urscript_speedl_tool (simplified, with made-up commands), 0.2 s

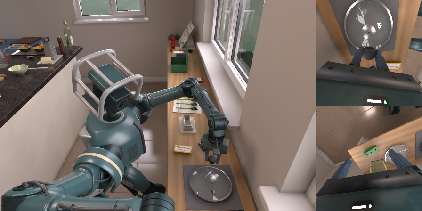R -16 582 216, 0 100 0, 22 0 98, 110. L 216 729 673, -1 100 1, -91 -1 41, 36. Base. Camera 859, -2 54 84, 100 4 0

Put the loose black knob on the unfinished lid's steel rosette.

right: speedl(in_tool([0.000, 0.000, 0.000, 0.00, 0.00, 0.00]), a=5)
right: rq_move(0)
left: speedl(in_tool([0.140, -0.041, 0.070, 0.00, 0.02, -0.37]), a=5)
left: rq_move(199)
set_base([0.000, 0.000, 0.00])
